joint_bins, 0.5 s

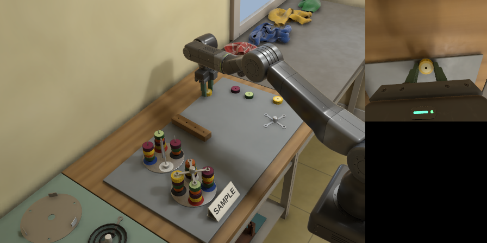R joints 15 82 15 0 83 -15, 791 -259 24, 0 0 -100, 0 -100 0, 38. Torso joints 449. Base. Camera -3 862 983, 50 -59 -63, -79 -60 -6

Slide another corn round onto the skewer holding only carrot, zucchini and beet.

117 91 168 128 125 139 85 128 128 128 128
